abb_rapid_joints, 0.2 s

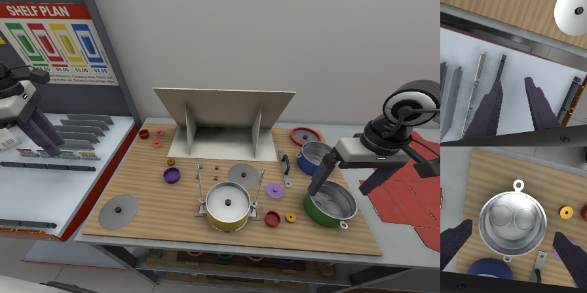R joints 114 43 -124 102 -75 71 38, 464 -231 118, 0 0 -100, -23 97 0, 128. L joints 116 83 -111 86 -87 95 -54, 401 553 169, 0 -1 -100, -83 -56 1, 36. Torso joints 359. Base. Head 13 45. Camera 149 18 531, 69 15 -71, 22 -98 0
T_ROB_R: MoveAbsJ [114.4,42.8,-124.2,101.9,-75.3,70.6,37.7], vmax, fine, tool0;
T_ROB_R: g_MoveTo 128.0;
T_ROB_L: MoveAbsJ [116.4,83.3,-111.5,86.0,-86.8,94.9,-53.6], vmax, fine, tool0;
T_ROB_L: g_MoveTo 35.6;
Set_torso [359.3];
Set_base [0.0,0.0,0.0];
Set_head [12.6,45.0];

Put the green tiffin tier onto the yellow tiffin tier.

T_ROB_L: MoveAbsJ [115.0,82.1,-113.2,75.0,-87.1,92.2,-65.8], vmax, fine, tool0;
